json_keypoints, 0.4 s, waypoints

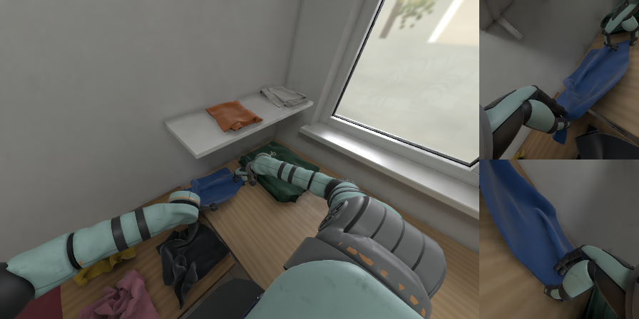R 466 -404 870, 2 1 -100, 96 29 2, 28, tips 13 19 105, 17 60 105, 4 59 105. L 427 -135 962, 6 -2 -100, -96 26 -6, 0, tips 12 -31 105, 18 -44 106, 3 -44 105. Base. Head -40 40. Camera 75 -57 1490, 56 -49 -67, -64 -77 2
{"right": {"points": [463.7, -405.1, 989.7, 443.3, -411.0, 869.2, 489.3, -397.1, 870.3], "thumb": [12.7, 19.0, 104.7], "index": [17.5, 59.9, 105.3], "middle": [3.8, 59.4, 105.3]}, "left": {"points": [419.8, -133.0, 1081.7, 416.7, -132.2, 961.3, 436.4, -137.5, 962.5], "thumb": [12.5, -30.9, 105.2], "index": [18.3, -43.9, 106.1], "middle": [3.4, -43.9, 104.5]}, "base": [0.0, 0.0, 0.000], "head": [-0.699, 0.700]}

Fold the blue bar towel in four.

{"right": {"points": [463.3, -404.7, 981.2, 443.1, -410.5, 860.7, 488.9, -396.6, 861.8], "thumb": [12.3, 18.6, 104.9], "index": [17.5, 59.8, 105.3], "middle": [3.8, 59.3, 105.3]}, "left": {"points": [419.5, -133.0, 1081.9, 416.7, -132.3, 961.5, 436.0, -137.5, 962.7], "thumb": [15.2, -52.1, 96.7], "index": [16.0, -28.1, 99.1], "middle": [4.1, -40.1, 102.3]}, "base": [-0.1, 0.0, 0.000], "head": [-0.697, 0.700]}
